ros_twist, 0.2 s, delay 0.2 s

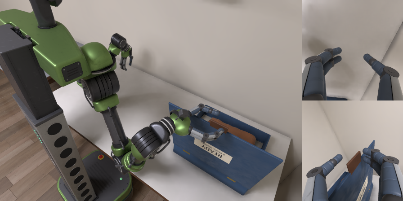R 230 -654 481, 67 -74 5, -70 -66 -28, 49, tips 0 -34 145, 12 33 147, -12 32 147. L 538 178 173, 1 0 -100, 97 25 1, 53, tips 0 36 145, 12 -34 146, -12 -35 146. Base. Camera -229 -797 965, 53 51 -67, 70 -71 2

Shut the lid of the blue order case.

right_twist: {linear: {x: 0.004, y: -0.003, z: -0.008}, angular: {x: -0.02, y: -0.01, z: -0.05}}
right_gripper: {position: 0.049}
right_thumb: {thumb_x: 0.000, thumb_y: 0.000, thumb_z: 0.000}
right_index: {index_x: 0.000, index_y: 0.000, index_z: 0.000}
right_middle: {middle_x: 0.000, middle_y: 0.000, middle_z: 0.000}
left_twist: {linear: {x: 0.000, y: 0.000, z: 0.000}, angular: {x: 0.00, y: 0.00, z: 0.00}}
left_gripper: {position: 0.053}
left_thumb: {thumb_x: 0.000, thumb_y: 0.000, thumb_z: 0.000}
left_index: {index_x: 0.000, index_y: 0.000, index_z: 0.000}
left_middle: {middle_x: 0.000, middle_y: 0.000, middle_z: 0.000}
cmd_vel: {linear: {x: 0.000, y: 0.000}, angular: {z: 0.00}}
